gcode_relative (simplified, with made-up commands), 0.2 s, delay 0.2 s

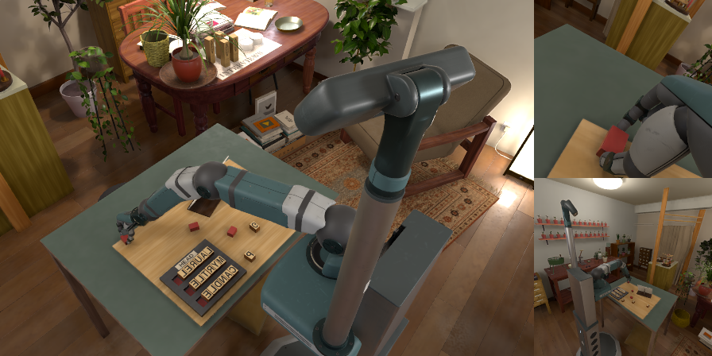R 749 220 33, 2 26 -96, 100 -6 0, 17, tips 15 24 124, 15 70 125, 6 43 69. Base. Camera -181 559 1247, 45 -53 -72, -75 -66 3

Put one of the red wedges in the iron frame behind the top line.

G91 G1 X-1.0 Y-0.3 Z19.8 A-2.3 B0.5 C2.1 S2.6
